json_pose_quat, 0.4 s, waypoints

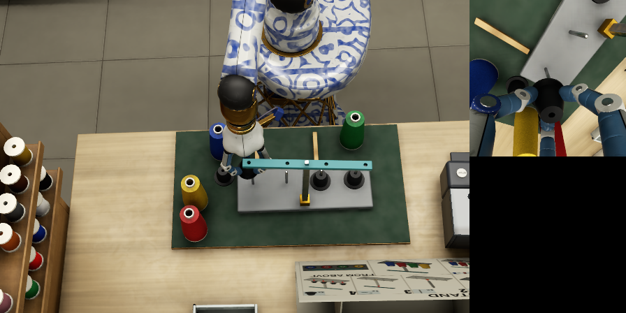R 474 -118 1023, 17 1 -99, 98 5 17, 28, tips 0 -22 146, 20 12 146, -18 10 146. Base. Camera 1106 -53 2401, -43 -6 -90, 1 100 -7
{"arm": {"position": [0.474, -0.118, 1.023], "rotation": [0.056, 0.686, 0.723, 0.062], "gripper": 0.028, "thumb": [0.000, -0.022, 0.146], "index": [0.020, 0.012, 0.146], "middle": [-0.018, 0.010, 0.146]}, "base": [0.000, 0.000, 0.000]}

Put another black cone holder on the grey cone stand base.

{"arm": {"position": [0.479, -0.035, 1.018], "rotation": [0.055, 0.704, 0.705, 0.063], "gripper": 0.014, "thumb": [0.000, -0.012, 0.143], "index": [0.009, 0.005, 0.141], "middle": [-0.007, 0.004, 0.141]}}
